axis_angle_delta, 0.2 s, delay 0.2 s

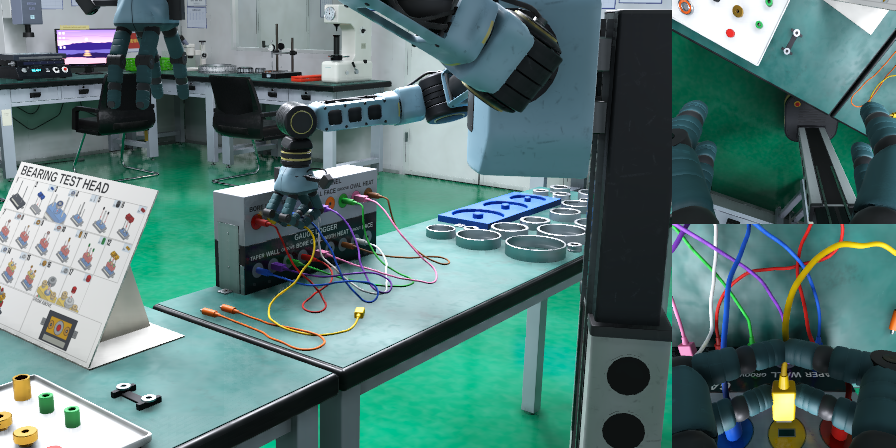R 473 -322 126, 2 0 -100, 48 88 1, 0, tips 19 -5 107, 19 6 108, -19 13 107, -19 -13 107. L 522 227 442, 0 0 -100, 0 -100 0, 112, tips 19 66 131, 19 -66 131, -19 -66 131, -19 66 131. Base. Camera 69 1250 538, 19 -95 -24, -98 -20 0

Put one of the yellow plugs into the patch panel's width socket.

right position: 0.0 0.0 0.0; rotation: -0.36 -0.91 -0.20 0.1; thumb: 0.0 1.4 -1.3; index: 0.0 -2.0 -2.3; middle: 0.0 -2.2 -2.1; ring: 0.0 2.1 -2.0
left position: 0.0 0.0 0.0
base: 0.0 0.0 0.0
